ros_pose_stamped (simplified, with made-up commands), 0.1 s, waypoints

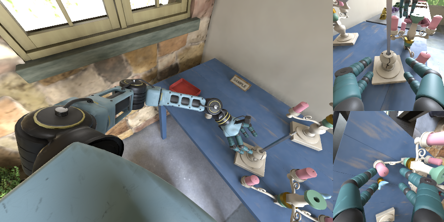R 410 -426 934, -5 36 -93, -15 92 36, 47, tips 19 -32 131, 19 31 131, -19 31 131, -19 -31 131. L 482 -93 911, 6 -87 -49, -100 -7 0, 70, tips 19 43 131, 19 -43 131, -19 -43 131, -19 43 131. Base. Camera 111 44 1422, 46 36 -81, 61 -79 0
right_pose: {position: {x: 0.4102, y: -0.4256, z: 0.9344}, orientation: {x: 0.079, y: -0.979, z: -0.185, w: 0.013}}
right_gripper: {position: 0.0467}
right_thumb: {thumb_x: 0.0186, thumb_y: -0.0317, thumb_z: 0.1314}
right_index: {index_x: 0.0186, index_y: 0.0313, index_z: 0.1313}
right_middle: {middle_x: -0.0186, middle_y: 0.0310, middle_z: 0.1311}
right_ring: {ring_x: -0.0186, ring_y: -0.0310, ring_z: 0.1307}
left_pose: {position: {x: 0.4823, y: -0.0927, z: 0.9110}, orientation: {x: 0.632, y: -0.586, z: 0.370, w: 0.347}}
left_gripper: {position: 0.0698}
left_thumb: {thumb_x: 0.0185, thumb_y: 0.0432, thumb_z: 0.1306}
left_index: {index_x: 0.0186, index_y: -0.0428, index_z: 0.1310}
left_middle: {middle_x: -0.0186, middle_y: -0.0429, middle_z: 0.1311}
left_ring: {ring_x: -0.0186, ring_y: 0.0433, ring_z: 0.1309}
base: {forward: 0.0000, left: 0.0000, turn_left: 0.000}

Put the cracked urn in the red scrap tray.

right_pose: {position: {x: 0.4105, y: -0.4261, z: 0.9341}, orientation: {x: 0.080, y: -0.978, z: -0.192, w: 0.015}}
right_gripper: {position: 0.0470}
right_thumb: {thumb_x: 0.0187, thumb_y: -0.0316, thumb_z: 0.1315}
right_index: {index_x: 0.0186, index_y: 0.0312, index_z: 0.1314}
right_middle: {middle_x: -0.0186, middle_y: 0.0311, middle_z: 0.1314}
right_ring: {ring_x: -0.0186, ring_y: -0.0325, ring_z: 0.1306}
left_pose: {position: {x: 0.4864, y: -0.1328, z: 0.8891}, orientation: {x: 0.635, y: -0.586, z: 0.368, w: 0.344}}
left_gripper: {position: 0.0703}
left_thumb: {thumb_x: 0.0185, thumb_y: 0.0434, thumb_z: 0.1306}
left_index: {index_x: 0.0186, index_y: -0.0432, index_z: 0.1310}
left_middle: {middle_x: -0.0186, middle_y: -0.0432, middle_z: 0.1311}
left_ring: {ring_x: -0.0186, ring_y: 0.0437, ring_z: 0.1309}
base: {forward: 0.0000, left: -0.0001, turn_left: 0.000}
